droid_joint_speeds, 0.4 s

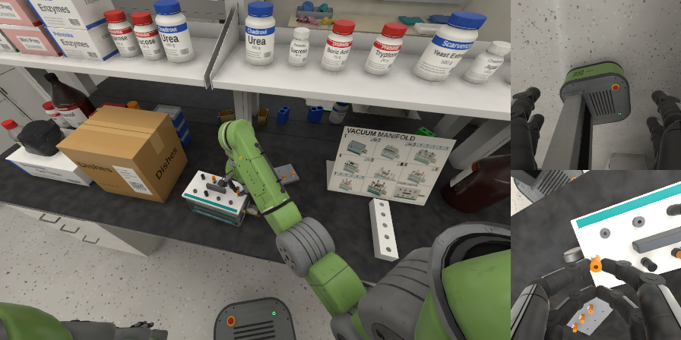R joints -24 -5 79 41 118 150 96, 497 -15 1094, 1 0 -100, 70 72 1, 7, tips 19 -11 146, 18 12 146, -18 5 145, -18 -6 145. L joints 84 8 -11 68 147 99 -128, 98 437 694, -7 -28 -96, 97 -26 0, 126, tips 18 74 147, 18 -74 147, -18 -74 147, -18 74 147. Torso joints 846. Base. Head -8 51. Camera 107 -9 1687, 62 -9 -78, -14 -99 0

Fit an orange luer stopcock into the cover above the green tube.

[-0.15, 0.01, 0.03, -0.07, 0.04, -0.06, 0.31, 1.00, 0.000, 0.000, 0.000, 0.000, 0.000, 0.000, 0.000, 0.000, 0.000, 0.000, 0.000, 0.000, 0.00, -0.03, 0.01, 0.06, -0.02, 0.06, -0.03, 0.00, 0.000, 0.000, 0.000, 0.000, 0.000, 0.000, 0.000, 0.000, 0.000, 0.000, 0.000, 0.000, -0.009, 0.000, 0.000, 0.000, 0.00, 0.00]
